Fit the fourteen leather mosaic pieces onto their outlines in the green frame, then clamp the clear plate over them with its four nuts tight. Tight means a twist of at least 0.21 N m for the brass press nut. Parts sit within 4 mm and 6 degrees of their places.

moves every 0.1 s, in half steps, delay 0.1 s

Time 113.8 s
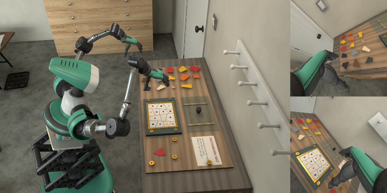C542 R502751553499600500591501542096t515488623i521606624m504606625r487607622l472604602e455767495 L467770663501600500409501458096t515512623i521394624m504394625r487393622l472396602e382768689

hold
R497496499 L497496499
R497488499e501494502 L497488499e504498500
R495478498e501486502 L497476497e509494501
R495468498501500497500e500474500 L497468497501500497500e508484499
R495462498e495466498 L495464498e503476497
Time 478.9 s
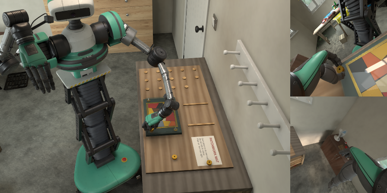C542 R405660454499600501555501416096t515488623i521606624m504606625r487607622l472604602e344673505 L496816537496600500600504508025t519474624i524435625m506432625r490457556l478458551e506744612

L500500500t496501500i500500501m500503500r500503510l501503509
L501500497i500502501m500505500
Li500503501m500505500r500502508
Li500505500m500505500
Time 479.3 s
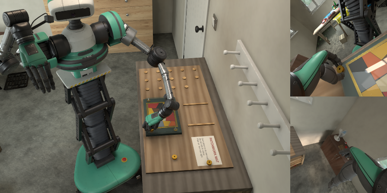C542 R405660454499600501555501416096t515488623i521606624m504606625r487607622l472604602e344673505 L496816536496600500600504508023t515475624i524437626m506436626r490460566l479461559e506744611

Lt500495499i499503499m500503499
Lt501480495i498509497m499509496r500500498l500499498
L502500499497504499500t503467488i497515494m499515492r500500497l501500497
L502498499497512499500t504465485i497518492m499517491r500500497l501500497
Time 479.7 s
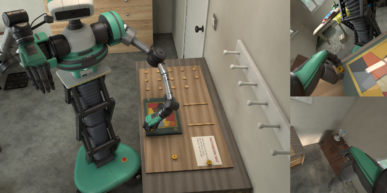C542 R405660455499600501555501416096t515488623i521606624m504606625r487607622l472604602e344673505 L496816536496600499600504506018t516471624i524438625m506438625r490460564l479461557e506744611

L499498498500522500500t504465485i497520492m500518491r500500497l501500497
L499498498500530500500t503466485r500500497
L500498500500536500500r500500497l500500498
L500498500500536500500t500465485r500500497l500500498
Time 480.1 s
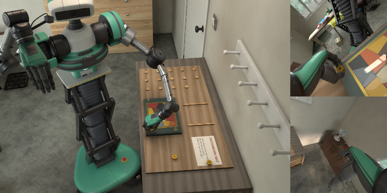C542 R405660454499600501555501416096t515488623i521606624m504606625r487607622l472604602e344673505 L496816536496600500599504484017t520471624i525438625m508439625r490460560l479461554e504744606

L501498502500536500500
L500498500500536500500t497466485r500499498l500499498
L500498500500536500500
L500498500500534500500
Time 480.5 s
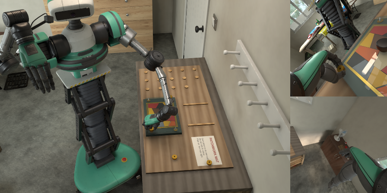C542 R405660454499600501555501416096t515488623i521606624m504606625r487607622l472604602e344673505 L496816536496600501592504460017t522471624i525438625m508439625r490459558l479460552e501743599

L503498501500522500500t494466484m498516492r500499498l500499499
hold
hold
Lt492466485r499498499l500499499
L502498499500502500500
